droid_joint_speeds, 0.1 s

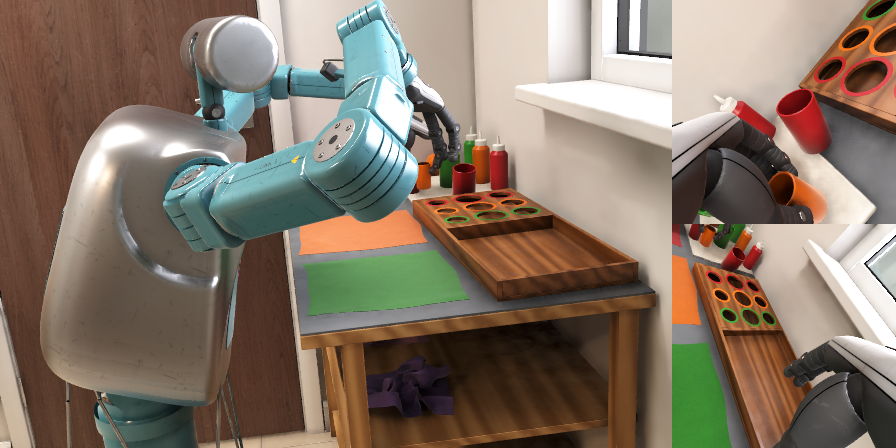R joints 137 58 -70 125 100 -87 42, 480 -180 218, 0 0 -100, 87 50 0, 96, tips 15 -12 123, 21 106 124, 4 106 125. L joints -24 120 43 90 105 -45 7, 661 381 76, 0 0 -100, -97 26 0, 27, tips 15 -25 124, 21 -66 125, 4 -66 125. Torso joints 70. Base. Camera 154 -1216 442, 17 95 -28, 98 -20 -9

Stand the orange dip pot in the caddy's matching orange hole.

[0.00, 0.00, 0.00, 0.00, 0.00, 0.00, 0.00, 0.00, 0.000, 0.000, 0.000, 0.000, 0.000, 0.000, 0.000, 0.000, 0.000, 0.16, 0.12, 0.08, 0.03, 0.11, -0.18, 0.04, 0.88, 0.000, 0.000, 0.000, 0.000, 0.016, -0.012, 0.000, 0.000, 0.000, 0.000, 0.000, 0.000, 0.00]
